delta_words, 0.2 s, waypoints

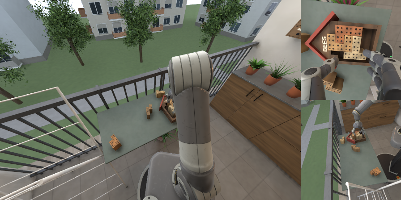R 186 682 527, 0 100 0, 48 0 -88, 92, tips 0 -48 176, 30 43 179, 0 67 178, -30 65 178. Base. Camera 806, 0 76 65, 100 0 0

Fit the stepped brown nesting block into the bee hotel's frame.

R left 22 up 1 near 2 ccw 10 open 18t500480500i500523500m500498500r500502500 B500500500
